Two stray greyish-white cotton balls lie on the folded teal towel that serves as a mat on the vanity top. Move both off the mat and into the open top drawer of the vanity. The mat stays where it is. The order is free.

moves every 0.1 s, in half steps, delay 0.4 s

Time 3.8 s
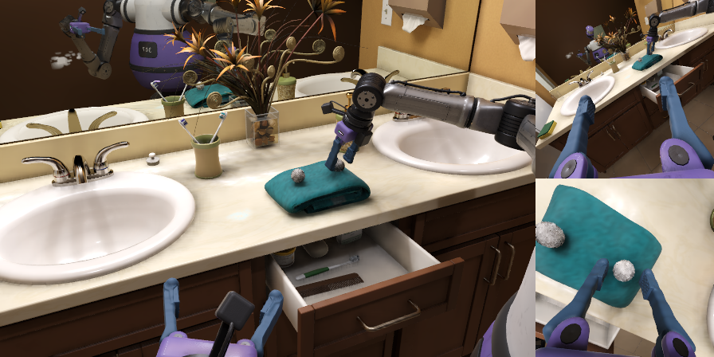C527 R541629524476592530579500562050e627588477 L485588355505508600599513494100e521650277

hold
R500500500
hold
hold
hold
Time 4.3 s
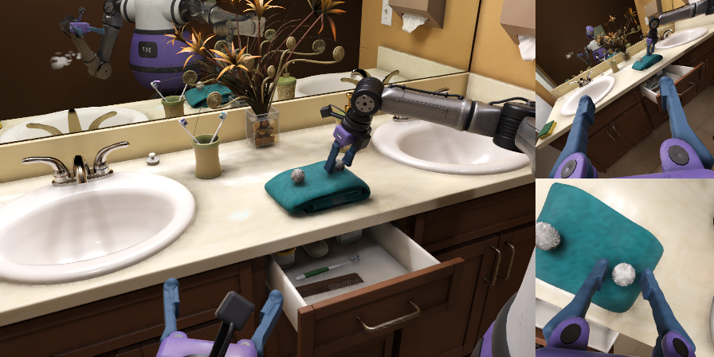C527 R540630525476592530579500562045e627589477 L485588355505508600599513494100e521650277

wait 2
R500482500
R501464496
R508448478
R517444462
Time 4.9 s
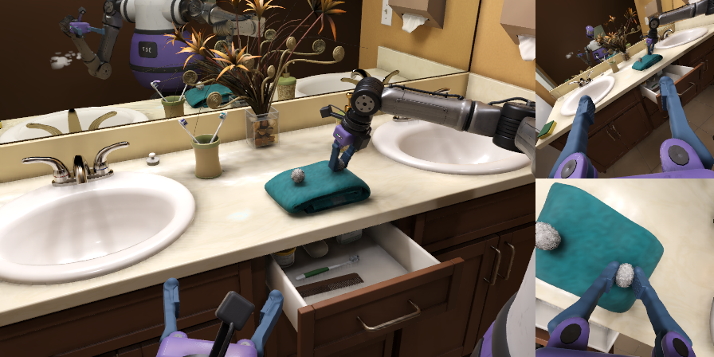C527 R541630525476592530579500562018e627588477 L485588355505508600599513494100e521650277

R518458460
R516480466
R508496481
R502500494500500500500
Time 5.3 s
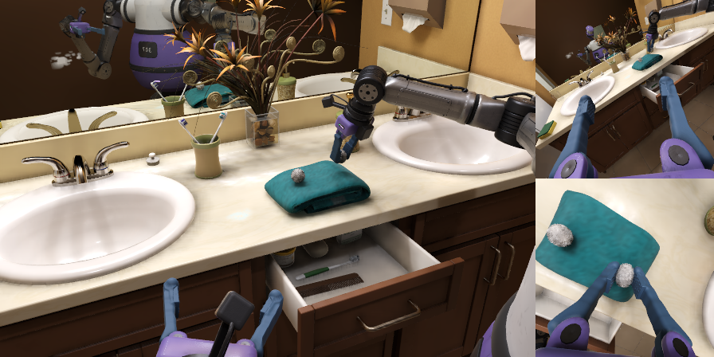C527 R542622521476592530579500562018e628586477 L485588355505508600599513494100e521650277

hold
R500500500
R500500497
R502502486500496500500
